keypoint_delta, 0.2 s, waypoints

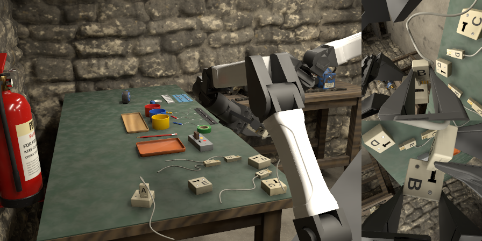R 238 346 1058, -47 60 65, -86 -49 -17, 56. L 224 361 982, 68 60 43, -52 80 -29, 24. Camera 1357, -1 31 95, 100 3 0

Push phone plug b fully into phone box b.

R500500500491495498508505502 L500500500505492503495508497
